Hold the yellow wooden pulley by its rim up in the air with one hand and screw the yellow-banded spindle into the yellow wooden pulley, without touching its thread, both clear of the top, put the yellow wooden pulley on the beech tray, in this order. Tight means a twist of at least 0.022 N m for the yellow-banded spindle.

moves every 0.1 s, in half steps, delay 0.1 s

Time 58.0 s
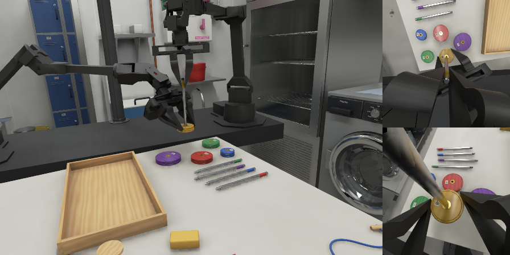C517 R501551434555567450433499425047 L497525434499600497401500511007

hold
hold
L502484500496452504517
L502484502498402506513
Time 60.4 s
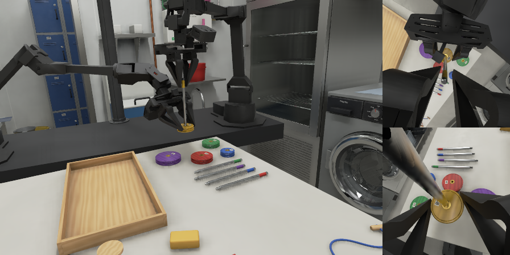C517 R501551434555567450434499425047 L497524434499600498571502570020

L500484498498348508500
L500484500498350508500
L502484500498350508500
L502484500498366508493
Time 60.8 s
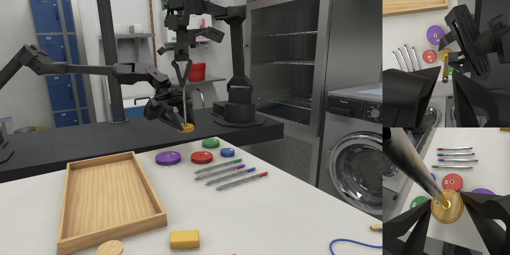C517 R501551434555567451434499425047 L497524434499600497478502598020

L502482500496448504500
L502482500494544502487
L502482500494616498500
L502482500494644498500
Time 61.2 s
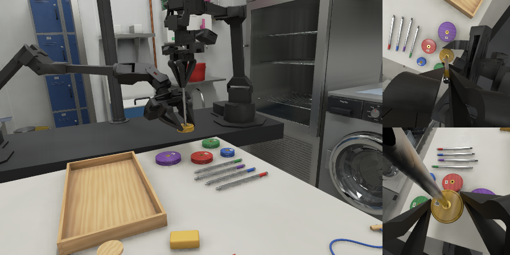C517 R501551434555567451434499425047 L497524434499600497450502586007

L502482500494650498500
L502482500494650498500
L502482500494652498500
L502482500494650498500
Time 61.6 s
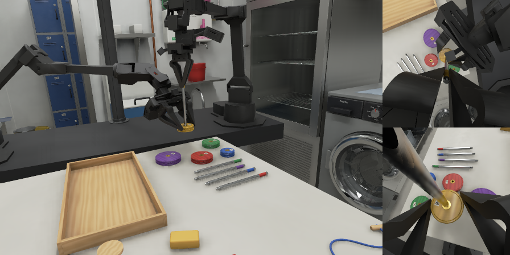C517 R501551434555567451434499425047 L497524434498600498544503590007

L502482498494650498500
L502482498494650498500
L502482498494650498500
L502482496494650498500
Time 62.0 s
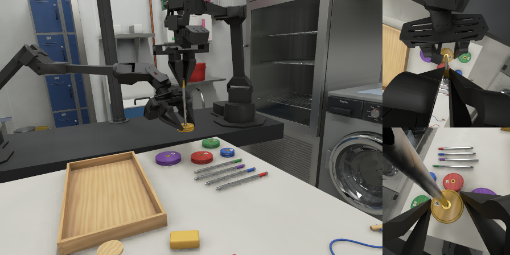C517 R501551435555567451434499425047 L497524434499600498598502522007

L502482496494650498500
L502482496494652498500
L504482496492650496500
L504482496492652496500
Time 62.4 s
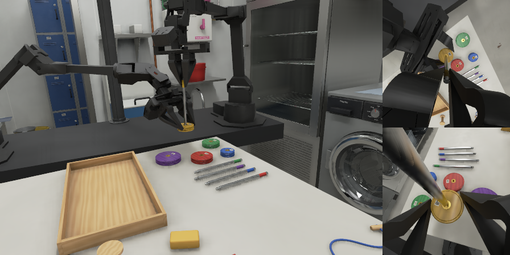C517 R501551435555567451434499425047 L497524434499600499578500438007

L504482494492650496500
L504482494492652498500
L502484494492650498500
L502484494492650498500
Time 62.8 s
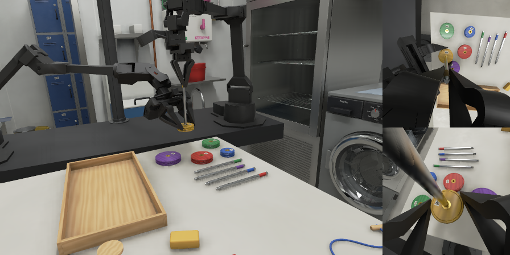C517 R501551435555567451434499425047 L497524434500600498499498400007

L502484496492648498500
L502484496492650496500
L502484498492650496500
L502484498492652498500
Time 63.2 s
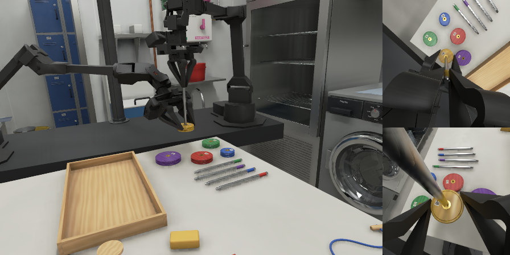C517 R501551434555567451434499425047 L497524434499600497429498429007

L502484500494652498500
L502484500494644498500
L504484502494600500500
L504484502494552502500
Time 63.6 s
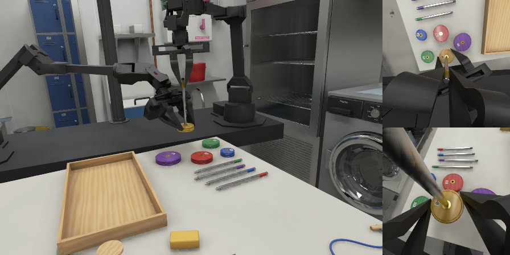C517 R501551434555567451433500425047 L497524434499600497402500520007

hold
hold
L502482500498450504517
L502482500498400506513
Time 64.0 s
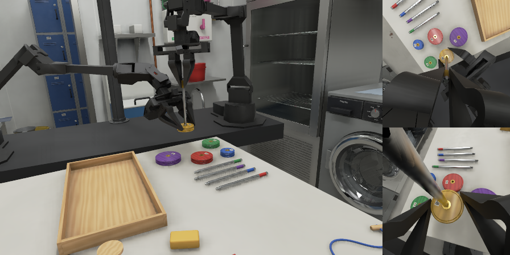C517 R501551434555567451434499425047 L497524434499600496405500532007

L502482500500360508500
L502482498498352508500
L502482496498350508500
L502482496498348508500
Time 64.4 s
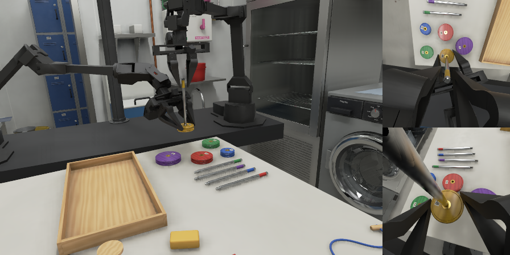C517 R501551434555567451434499425047 L497524434499600497410498457020

L500482496500348508500
L500482496500348508500
L500484498500348508500
L498486498500348508500
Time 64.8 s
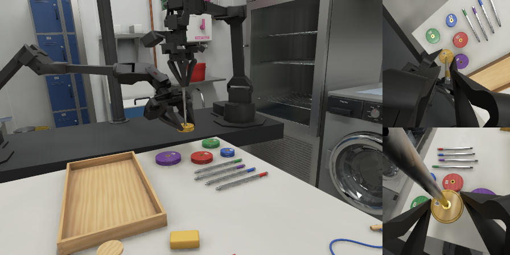C517 R501551434555567451434499425047 L498524434500600497466497406020

L498486498500348508500
L498486498500348508500
L498486496500348508500
L498486496500348508500
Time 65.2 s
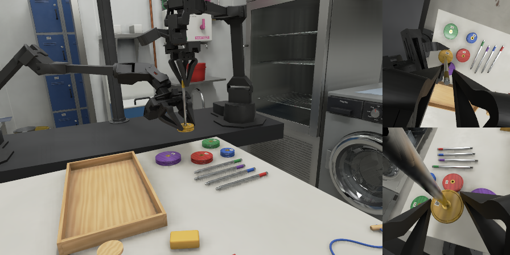C517 R501551434555567451434499425047 L498524434499600497562498421020

L498486496500348508500
L498486496500348508500
L498486496500348508500
L498486496500348508500
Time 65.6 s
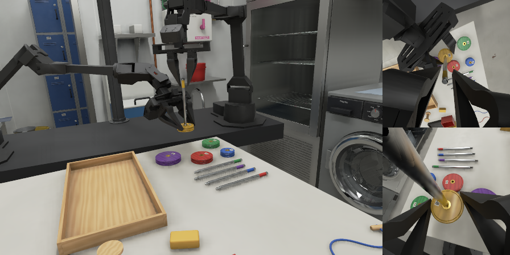C517 R501551434555567451434499425047 L498524434499600498600501499020

L500486496500348508500
L500486496500350508500
L500486496500348508500
L498486496498348508500
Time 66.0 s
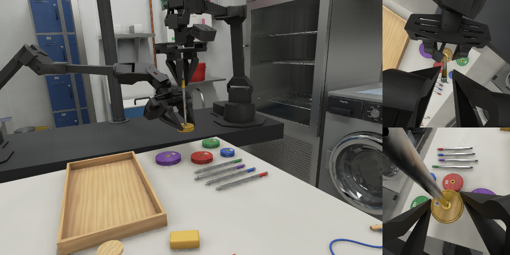C517 R501551434555567451434499425047 L498524434499600498563502578020

L498486496498348508500
L500484496498348508500
L500484498498350508500
L502484498498366506493
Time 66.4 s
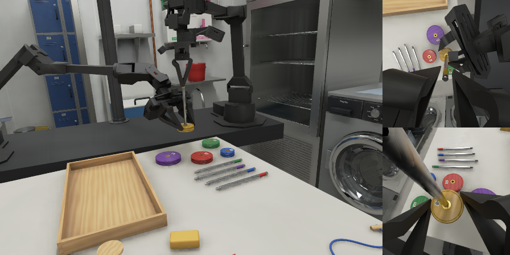C517 R501551434555567451434499425047 L497524434498600497478502598020

L500484498496448504500
L500484498494544502487
L500484498494616500500
L498484500494644498500
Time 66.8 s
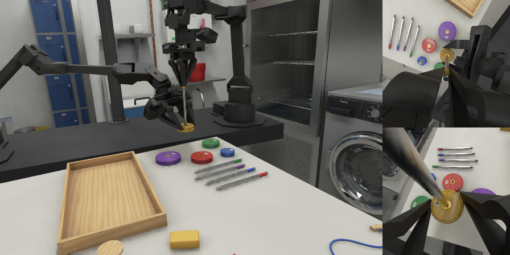C517 R501551434555567451434499425047 L498524434499600497458502591007

L498484500494650498500
L500486500494650498500
L500486500494652498500
L500486500494652498500
